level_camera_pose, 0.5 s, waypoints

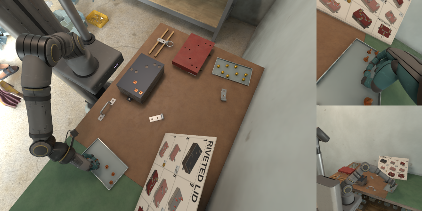R -277 688 -3, 27 96 9, 66 -12 -74, 0, tips 15 31 90, 16 45 91, 6 36 57. Base. Camera 702, -1 94 35, 100 1 0
R431672249527596509566488426000t500500500i500500500m500500500 B500500500

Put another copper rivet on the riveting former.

R441658274520596520592489463001t501503499i500497499m500501499
